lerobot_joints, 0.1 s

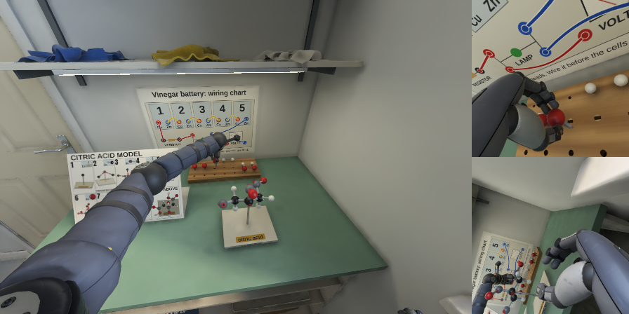R joints -41 14 31 125 120 -50 20, 334 -267 133, 34 91 22, 93 -29 -24, 29, tips 15 24 124, 24 68 126, 6 69 126, -10 40 66, -22 40 60. L joints 76 32 -74 48 34 -70 74, 758 408 106, 12 8 -99, -64 -76 -14, 22, tips 14 -27 124, 24 -64 125, 6 -64 125, -10 -42 59, -22 -40 53. Torso joints 708. Base. Head 22 33. Camera 132 33 590, 78 31 -55, 37 -93 0
{"right_j1.pos": -41.0, "right_j2.pos": 13.7, "right_j3.pos": 31.5, "right_j4.pos": 124.9, "right_j5.pos": 120.2, "right_j6.pos": -50.3, "right_j7.pos": 20.3, "right_grip.pos": 31, "right_thumb_x.pos": 14.9, "right_thumb_y.pos": 23.9, "right_thumb_z.pos": 124.5, "right_index_x.pos": 24.0, "right_index_y.pos": 67.8, "right_index_z.pos": 125.9, "right_middle_x.pos": 6.0, "right_middle_y.pos": 68.6, "right_middle_z.pos": 125.7, "right_ring_x.pos": -9.8, "right_ring_y.pos": 40.5, "right_ring_z.pos": 66.3, "right_little_x.pos": -21.6, "right_little_y.pos": 39.5, "right_little_z.pos": 59.5, "left_j1.pos": 76.5, "left_j2.pos": 32.2, "left_j3.pos": -74.4, "left_j4.pos": 48.5, "left_j5.pos": 34.2, "left_j6.pos": -69.6, "left_j7.pos": 73.6, "left_grip.pos": 23, "left_thumb_x.pos": 14.2, "left_thumb_y.pos": -26.8, "left_thumb_z.pos": 123.9, "left_index_x.pos": 23.6, "left_index_y.pos": -64.4, "left_index_z.pos": 124.8, "left_middle_x.pos": 6.0, "left_middle_y.pos": -64.0, "left_middle_z.pos": 125.0, "left_ring_x.pos": -10.2, "left_ring_y.pos": -42.2, "left_ring_z.pos": 58.6, "left_little_x.pos": -21.9, "left_little_y.pos": -40.5, "left_little_z.pos": 53.2, "t1.pos": 708.3, "forward.pos": 0.0, "left.pos": 0.0, "turn_left.pos": 0.0, "pan.pos": 21.9, "tilt.pos": 33.2}

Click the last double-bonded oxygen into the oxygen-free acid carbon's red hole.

{"right_j1.pos": -31.5, "right_j2.pos": 15.9, "right_j3.pos": 23.7, "right_j4.pos": 123.5, "right_j5.pos": 116.5, "right_j6.pos": -51.1, "right_j7.pos": 15.7, "right_grip.pos": 20, "right_thumb_x.pos": 14.9, "right_thumb_y.pos": 27.7, "right_thumb_z.pos": 124.5, "right_index_x.pos": 24.0, "right_index_y.pos": 60.8, "right_index_z.pos": 125.9, "right_middle_x.pos": 6.0, "right_middle_y.pos": 62.6, "right_middle_z.pos": 125.7, "right_ring_x.pos": -9.8, "right_ring_y.pos": 40.6, "right_ring_z.pos": 66.0, "right_little_x.pos": -21.6, "right_little_y.pos": 39.6, "right_little_z.pos": 59.3, "left_j1.pos": 75.7, "left_j2.pos": 34.6, "left_j3.pos": -68.2, "left_j4.pos": 52.7, "left_j5.pos": 42.7, "left_j6.pos": -75.1, "left_j7.pos": 75.5, "left_grip.pos": 8, "left_thumb_x.pos": 14.2, "left_thumb_y.pos": -31.7, "left_thumb_z.pos": 123.0, "left_index_x.pos": 23.4, "left_index_y.pos": -63.1, "left_index_z.pos": 124.3, "left_middle_x.pos": 6.0, "left_middle_y.pos": -61.7, "left_middle_z.pos": 124.2, "left_ring_x.pos": -10.5, "left_ring_y.pos": -41.6, "left_ring_z.pos": 59.2, "left_little_x.pos": -21.6, "left_little_y.pos": -40.4, "left_little_z.pos": 53.1, "t1.pos": 708.6, "forward.pos": 0.0, "left.pos": 0.0, "turn_left.pos": 0.0, "pan.pos": 21.8, "tilt.pos": 33.2}
